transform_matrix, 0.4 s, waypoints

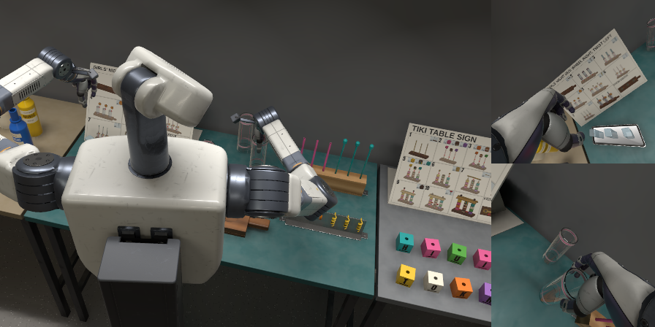R 663 -268 147, 0 0 -100, 99 -13 0, 51, tips 15 12 124, 24 78 125, 6 78 125, -10 40 62, -21 40 56. L 651 303 312, 0 0 -100, -97 25 0, 27, tips 15 -18 124, 15 -76 126, 6 -43 75, -10 -40 66, -21 -39 59. Base. Camera -574 -132 1281, 70 -5 -71, 0 -100 7
right matrix: 0.125 0.992 0.003 0.663 0.992 -0.125 -0.001 -0.268 -0.001 0.003 -1.000 0.147; gripper: 0.051; thumb: 0.015 0.012 0.124; index: 0.024 0.078 0.125; middle: 0.006 0.078 0.125; ring: -0.010 0.040 0.062; little: -0.021 0.040 0.056
left matrix: -0.250 -0.968 -0.003 0.651 -0.968 0.250 0.002 0.303 -0.001 0.004 -1.000 0.312; gripper: 0.027; thumb: 0.015 -0.018 0.124; index: 0.015 -0.076 0.126; middle: 0.006 -0.043 0.075; ring: -0.010 -0.040 0.066; little: -0.021 -0.039 0.059
base: 0.000 0.000 0.000

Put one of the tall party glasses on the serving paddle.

right matrix: 0.125 0.992 0.004 0.632 0.992 -0.125 -0.001 -0.224 0.000 0.004 -1.000 0.196; gripper: 0.036; thumb: 0.016 0.031 0.122; index: 0.023 0.069 0.124; middle: 0.006 0.068 0.123; ring: -0.010 0.041 0.058; little: -0.021 0.040 0.054
left matrix: -0.250 -0.968 -0.003 0.650 -0.968 0.250 0.002 0.303 -0.001 0.003 -1.000 0.313; gripper: 0.026; thumb: 0.015 -0.018 0.125; middle: 0.006 -0.043 0.074; little: -0.021 -0.039 0.060
